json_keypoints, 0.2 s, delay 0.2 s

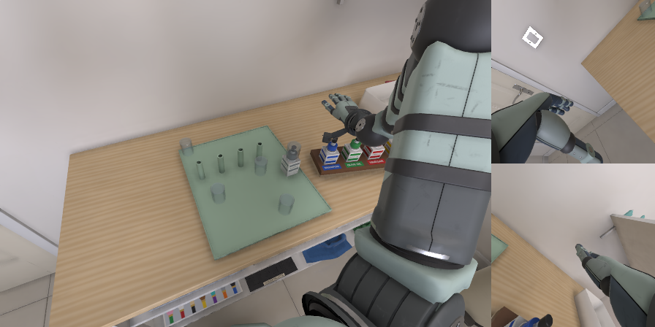R 434 -563 168, 38 -26 -88, 74 -49 47, 23, tips 51 85 63, 22 118 85, 4 123 91, -14 116 87. L 457 325 204, 0 0 -100, -100 0 0, 81, tips 13 10 103, 18 -89 104, 3 -89 105, -11 -90 102. Base. Head -33 48. Camera 119 -44 599, 56 -36 -75, -54 -84 0
{"right": {"points": [387.7, -531.5, 273.9, 417.9, -552.8, 157.7, 449.5, -573.6, 177.7], "thumb": [50.7, 85.0, 62.9], "index": [22.4, 117.5, 84.8], "middle": [4.0, 123.2, 91.1], "ring": [-14.2, 115.7, 87.5]}, "left": {"points": [457.3, 325.3, 323.8, 406.8, 325.4, 203.9, 507.4, 325.4, 203.7], "thumb": [12.6, 10.3, 103.3], "index": [17.7, -89.0, 104.3], "middle": [3.4, -89.5, 105.3], "ring": [-10.6, -90.1, 102.1]}, "base": [0.0, 0.0, 0.000], "head": [-0.574, 0.845]}

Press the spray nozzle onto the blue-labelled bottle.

{"right": {"points": [385.5, -531.3, 255.9, 415.7, -552.2, 139.6, 448.4, -574.1, 160.5], "thumb": [46.7, 87.6, 61.6], "index": [22.4, 120.7, 81.4], "middle": [4.0, 128.8, 86.0], "ring": [-15.2, 121.9, 82.5]}, "left": {"points": [457.2, 325.4, 323.9, 406.7, 325.4, 204.0, 507.3, 325.4, 203.8]}, "base": [-0.1, 0.1, 0.000]}
